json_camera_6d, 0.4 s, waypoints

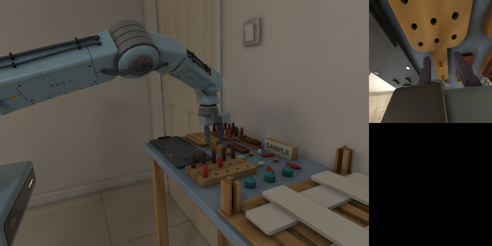R 85 57 819, 5 97 23, 91 -14 40, 41. Base. Camera 278, -4 -97 -23
{"arm": {"position": [0.085, 0.057, 0.819], "rotation": [-0.418, -0.186, 0.889, 0.907, -0.137, 0.398], "gripper": 0.041}, "base": [0.000, 0.000, 0.000]}

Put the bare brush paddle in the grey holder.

{"arm": {"position": [0.089, 0.074, 0.824], "rotation": [-0.426, -0.186, 0.885, 0.904, -0.130, 0.408], "gripper": 0.041}, "base": [0.000, 0.000, 0.000]}
